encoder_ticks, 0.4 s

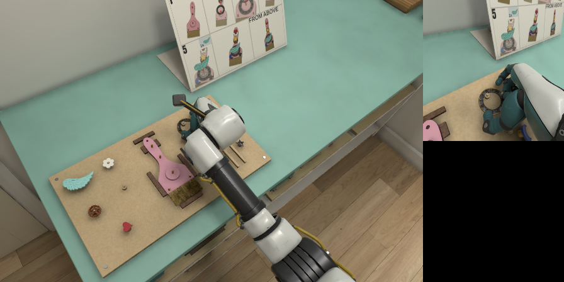R joints 40 20 71 -3 -65 69, 660 -445 14, 42 20 -88, 44 -90 0, 37, tips 15 11 113, 15 82 113, 6 43 75, -10 40 66, -21 39 59. Torso joints 272. Base. Camera 343 -71 670, 29 -48 -83, -76 -64 10
2499,2273,2855,2014,1307,2829,37,15,11,113,15,82,113,6,43,75,-10,40,66,-21,39,59,272,0,0,2048

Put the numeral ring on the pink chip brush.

2495,2271,2843,2011,1323,2832,37,14,11,112,15,82,113,6,43,74,-10,40,66,-21,39,60,272,0,0,2048
